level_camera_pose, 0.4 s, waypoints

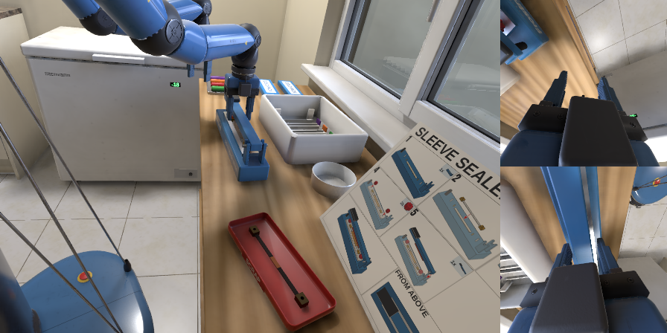R 8 370 852, 0 100 0, -97 0 -25, 50. L -149 333 1083, 0 100 0, -89 0 46, 60. Base. Camera 1255, 6 54 84, 99 -11 0
R502593463500600500403500475050 L463583521500600500411500546060 B500500500

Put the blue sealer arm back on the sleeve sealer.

R501586462500600500403500475090
